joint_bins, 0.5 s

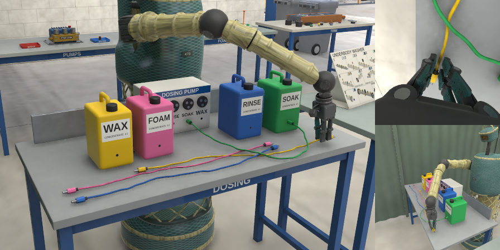R joints 102 -10 46 55 135 56 147, 878 242 41, 2 13 -99, -99 16 0, 16. Torso joints 694. Base. Camera 2029 -1114 719, -80 49 -35, 52 85 1

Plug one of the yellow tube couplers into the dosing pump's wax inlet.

146 156 139 158 126 139 63 0 128 128 128 128
